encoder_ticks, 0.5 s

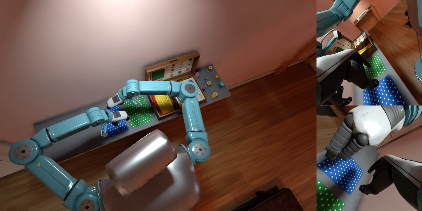R joints 96 25 -83 97 88 -56 -23, 509 20 144, 23 0 -97, -1 100 0, 30, tips 15 16 124, 15 77 126, 6 43 74. L joints 115 35 -104 120 99 -43 -2, 400 18 147, 0 0 -100, -11 99 0, 30, tips 15 -16 124, 15 -78 126, 7 -44 74. Torso joints 251. Base. Camera 77 35 1136, 32 -23 -92, -40 -91 9
3141,2330,1099,3153,3052,1405,1783,30,15,16,124,15,77,126,6,43,74,3352,2446,867,3408,3173,1563,2028,30,15,-16,124,15,-78,126,7,-44,74,251,0,0,2048

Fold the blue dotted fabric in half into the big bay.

3140,2332,1100,3154,3054,1406,1781,30,15,16,124,15,77,125,6,43,74,3352,2442,867,3406,3173,1562,2029,30,15,-16,124,15,-78,126,7,-44,73,251,-1,62,2048
